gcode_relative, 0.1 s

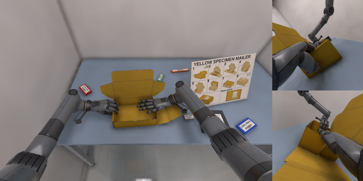R 529 -103 788, -17 37 -91, 6 93 37, 28, tips 58 103 74, 33 143 96, 6 153 102, -22 146 93. L 517 133 820, 6 -61 -79, -7 79 -61, 16, tips 17 -36 122, 26 -69 123, 6 -68 123, -15 -69 121. Base. Head 0 50. Camera 121 1 1493, 65 0 -76, 0 -100 0

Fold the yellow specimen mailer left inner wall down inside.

T2 G91 G1 X0.0 Y0.0 Z0.0 A0.0 B0.0 C0.0 S1.6
